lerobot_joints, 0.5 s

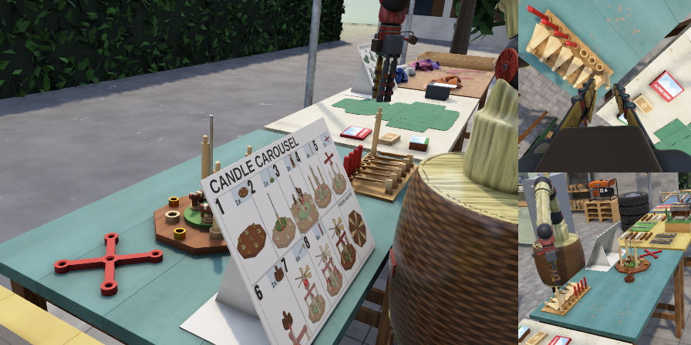R joints 77 27 33 62 0 58 -102, 190 -676 223, 0 1 -100, 41 -91 -1, 37. Torso joints 322. Base. Camera 352 740 500, 13 -92 -38, -99 -16 5
{"j1.pos": 76.9, "j2.pos": 27.5, "j3.pos": 32.7, "j4.pos": 61.6, "j5.pos": 0.5, "j6.pos": 58.5, "j7.pos": -101.6, "grip.pos": 28, "t1.pos": 322.2, "forward.pos": 0.0, "left.pos": 0.0, "turn_left.pos": 0.0}

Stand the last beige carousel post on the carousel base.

{"j1.pos": 77.5, "j2.pos": 29.5, "j3.pos": 32.6, "j4.pos": 60.2, "j5.pos": 0.1, "j6.pos": 57.5, "j7.pos": -101.6, "grip.pos": 28, "t1.pos": 322.2, "forward.pos": 0.1, "left.pos": 0.1, "turn_left.pos": 0.0}
